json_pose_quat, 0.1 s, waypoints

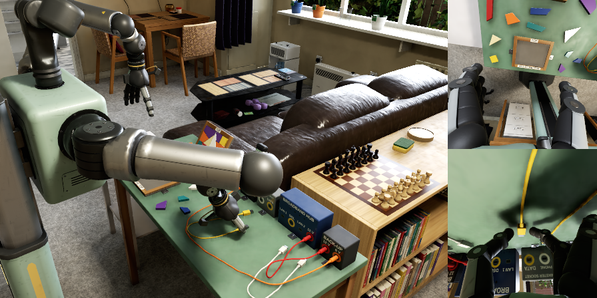R 475 -244 24, 46 -5 -88, 12 99 1, 26, tips 0 -24 145, 23 100 131, 0 20 146, -23 100 131. L 414 254 300, 0 0 -100, 0 -100 0, 126, tips 0 76 145, 23 -74 147, 0 -74 147, -23 -74 147. Base. Camera -177 -974 857, 55 68 -49, 78 -63 0
{"right": {"position": [0.475, -0.244, 0.024], "rotation": [0.240, 0.059, 0.969, -0.010], "gripper": 0.026, "thumb": [0.000, -0.024, 0.145], "index": [0.023, 0.100, 0.131], "middle": [0.000, 0.020, 0.146], "ring": [-0.023, 0.100, 0.131]}, "left": {"position": [0.414, 0.254, 0.300], "rotation": [0.000, 1.000, 0.000, -0.001], "gripper": 0.126, "thumb": [0.000, 0.076, 0.145], "index": [0.023, -0.074, 0.147], "middle": [0.000, -0.074, 0.147], "ring": [-0.023, -0.074, 0.147]}, "base": [0.000, 0.000, 0.000]}

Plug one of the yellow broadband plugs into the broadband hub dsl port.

{"right": {"position": [0.475, -0.244, 0.018], "rotation": [0.240, 0.058, 0.969, -0.007], "gripper": 0.029, "thumb": [0.000, -0.024, 0.146], "index": [0.023, 0.103, 0.128], "middle": [0.000, 0.023, 0.147], "ring": [-0.023, 0.103, 0.128]}, "left": {"position": [0.413, 0.254, 0.300]}}
